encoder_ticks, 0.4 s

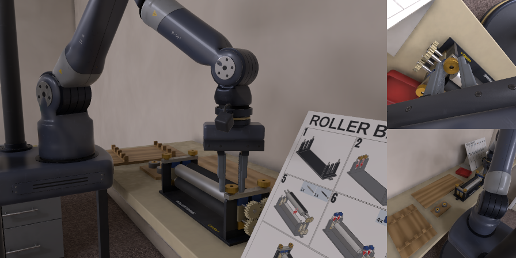R joints 63 46 77 0 57 56, 287 -452 115, 0 0 -100, -87 49 0, 26. Torso joints 496. Base. Camera -94 -979 337, 48 86 -17, 87 -49 0
2769,2568,2927,2049,2697,2685,26,496,0,0,2048

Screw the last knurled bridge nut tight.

2770,2569,2924,2051,2701,3233,16,497,0,0,2048
